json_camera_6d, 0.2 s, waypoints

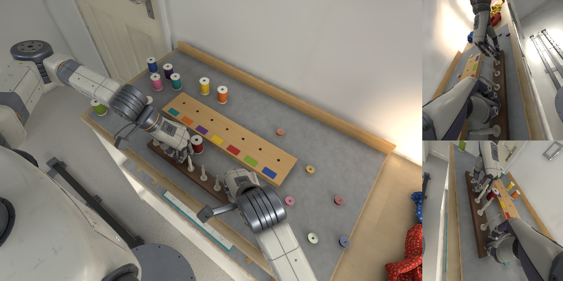R 59 152 659, 2 56 83, -19 -81 56, 3, tips 15 38 124, 24 56 125, 6 57 125, -10 41 66, -21 39 59. L -100 49 734, 2 56 83, -97 -19 15, 4, tips 15 -37 124, 24 -55 125, 6 -58 126, -10 -40 64, -21 -39 58. Camera 672, -2 -57 -82
{"right": {"position": [0.059, 0.152, 0.659], "rotation": [-0.982, 0.166, -0.092, -0.189, -0.809, 0.557], "gripper": 0.003, "thumb": [0.015, 0.038, 0.124], "index": [0.024, 0.056, 0.125], "middle": [0.006, 0.057, 0.125], "ring": [-0.010, 0.041, 0.066], "little": [-0.021, 0.039, 0.059]}, "left": {"position": [-0.100, 0.049, 0.734], "rotation": [-0.237, 0.804, -0.545, -0.971, -0.186, 0.149], "gripper": 0.004, "thumb": [0.015, -0.037, 0.124], "index": [0.024, -0.055, 0.125], "middle": [0.006, -0.058, 0.126], "ring": [-0.010, -0.040, 0.064], "little": [-0.021, -0.039, 0.058]}}

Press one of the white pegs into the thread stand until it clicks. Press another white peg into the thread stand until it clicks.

{"right": {"position": [0.060, 0.144, 0.648], "rotation": [-0.982, 0.166, -0.092, -0.189, -0.809, 0.557], "gripper": 0.000, "thumb": [0.016, 0.043, 0.123], "index": [0.023, 0.053, 0.125], "middle": [0.006, 0.053, 0.124], "ring": [-0.010, 0.041, 0.063], "little": [-0.021, 0.039, 0.057]}, "left": {"position": [-0.100, 0.039, 0.720], "rotation": [-0.237, 0.804, -0.545, -0.971, -0.186, 0.149], "gripper": 0.000, "thumb": [0.015, -0.041, 0.123], "index": [0.023, -0.054, 0.125], "middle": [0.006, -0.055, 0.124], "ring": [-0.010, -0.040, 0.061], "little": [-0.020, -0.039, 0.056]}}
